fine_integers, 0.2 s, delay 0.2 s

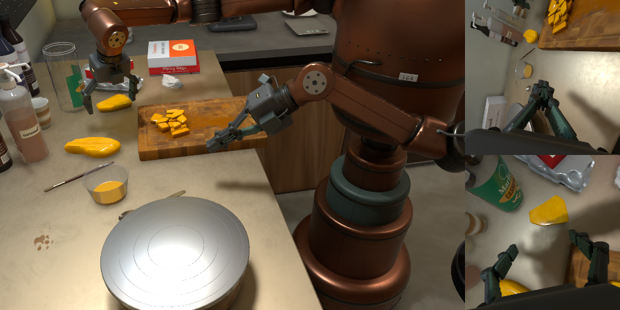R 584 -674 960, -12 -35 -93, -94 33 0, 121. L 646 -246 1014, 45 -67 -60, -42 43 -80, 0. Camera 1231 194 1526, -67 -45 -60, -56 83 0
58384,-67439,95956,16285,-22898,3153,12078,64644,-24559,101373,-9094,24691,-12838,0

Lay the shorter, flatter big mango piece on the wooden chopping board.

53733,-71932,94001,15648,-22999,3291,11999,64653,-24557,101372,-9100,24685,-12831,36
